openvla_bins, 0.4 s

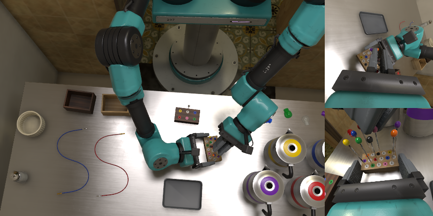R 157 147 1200, 93 -5 36, 16 95 -27, 90. L 184 132 1115, -61 68 40, -79 -57 -22, 11. Camera 1230, -1 -27 -96

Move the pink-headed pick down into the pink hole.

128 128 128 128 128 128 222 128 128 128 128 128 128 18
